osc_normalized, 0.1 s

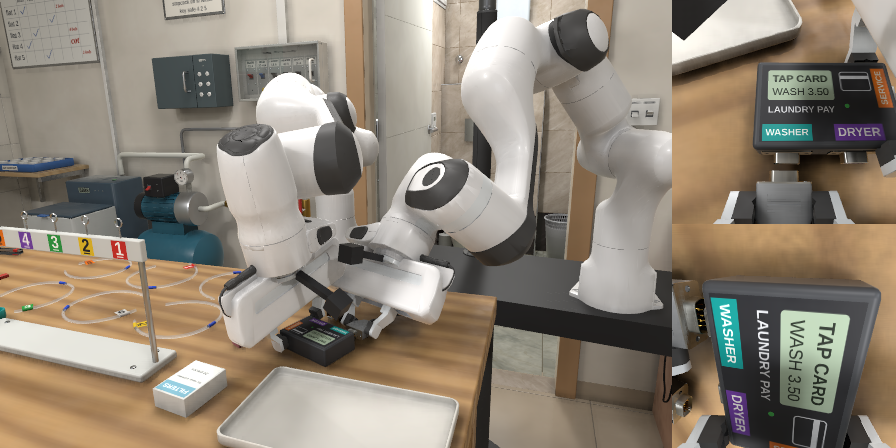R 743 -43 27, -23 5 -97, 95 -23 -24, 62. L 694 32 23, 67 -19 -71, -26 -97 1, 30. Camera 1284 328 348, -84 -47 -26, -48 88 -4

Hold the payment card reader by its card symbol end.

[-0.006, -0.001, 0.000, 0.000, 0.000, 0.000, -0.32, 0.005, -0.002, 0.000, 0.000, 0.000, 0.000, 1.00]
